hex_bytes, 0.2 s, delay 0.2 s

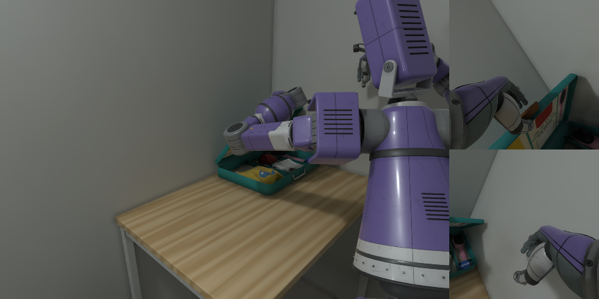R 552 129 1173, 6 97 25, 21 -26 94, 41, tips 15 19 124, 21 75 126, 4 75 125, -13 76 122. L 242 261 1301, -11 77 63, 21 63 -75, 34, tips 15 -22 124, 21 -71 126, 4 -72 126, -13 -72 122. Base. Camera 581, -1 33 94, 100 2 0

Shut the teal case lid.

80080080080080080091280080080080080080080080080080080080085F8E28208468658699F5800800800800800800800800800800800800800800800
